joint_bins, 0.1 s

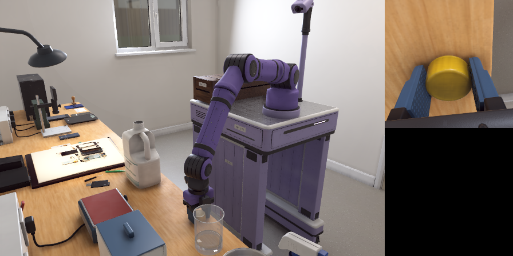R joints 70 74 3 65 -4 41 -66, 509 -779 15, 0 1 -100, 0 100 1, 46. Camera 1232 -1251 634, -80 50 -32, 54 84 -2

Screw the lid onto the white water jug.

128 128 128 128 128 128 128 100
